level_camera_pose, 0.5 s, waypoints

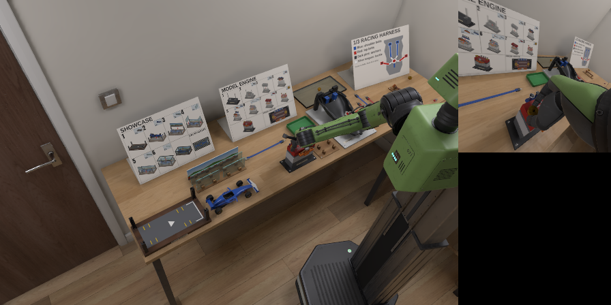R 301 1301 1115, -18 98 6, 33 0 94, 11, tips 15 29 124, 15 65 126, 7 44 66, -10 41 59. Base. Camera 1447, 0 77 64, 100 0 0
R575825529482598506533500594011t500500500i500500500m500500500r500500500 B500500500

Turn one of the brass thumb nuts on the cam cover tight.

R575825529487599490439500580017t500496500i500504500m500500502r500499502
